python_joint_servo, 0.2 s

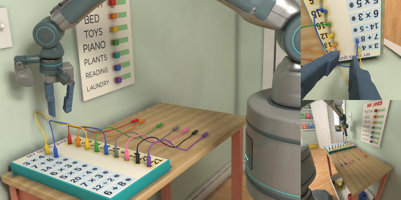R joints -4 52 72 -11 49 62, 741 20 175, 13 -13 -98, 78 63 2, 28. Torso joints 179. Base. Camera 187 1064 535, 23 -93 -29, -97 -22 -5
arm.servo_j([-0.077, 0.916, 1.256, -0.187, 0.854, 1.088])
arm.gripper.move(0.028)
torso.move(0.179)
base.move(0.000, 0.000, 0.000)

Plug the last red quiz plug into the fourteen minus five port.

arm.servo_j([-0.014, 0.901, 1.258, -0.070, 0.896, 0.829])
